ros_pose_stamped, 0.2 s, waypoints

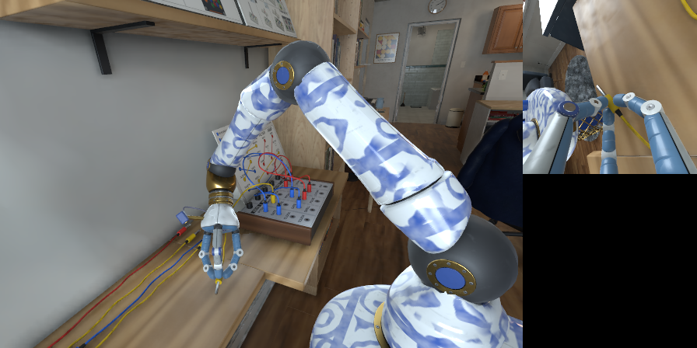R 445 63 51, -41 58 -71, 42 -57 -71, 11, tips 0 -12 145, 14 6 146, -12 5 146. Base. Camera 120 356 459, 53 -76 -39, -83 -56 -4
pose: {position: {x: 0.4450, y: 0.0631, z: 0.0513}, orientation: {x: -0.878, y: -0.287, z: 0.112, w: 0.366}}
gripper: {position: 0.0106}
thumb: {thumb_x: 0.0000, thumb_y: -0.0116, thumb_z: 0.1454}
index: {index_x: 0.0139, index_y: 0.0062, index_z: 0.1462}
middle: {middle_x: -0.0122, middle_y: 0.0046, middle_z: 0.1463}
base: {forward: 0.0000, left: 0.0000, turn_left: 0.000}

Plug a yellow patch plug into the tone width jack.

pose: {position: {x: 0.4452, y: 0.0631, z: 0.0549}, orientation: {x: -0.877, y: -0.287, z: 0.114, w: 0.367}}
gripper: {position: 0.0000}
thumb: {thumb_x: 0.0000, thumb_y: -0.0115, thumb_z: 0.1452}
index: {index_x: 0.0095, index_y: 0.0058, index_z: 0.1446}
middle: {middle_x: -0.0071, middle_y: 0.0042, middle_z: 0.1448}
base: {forward: 0.0001, left: 0.0000, turn_left: 0.000}
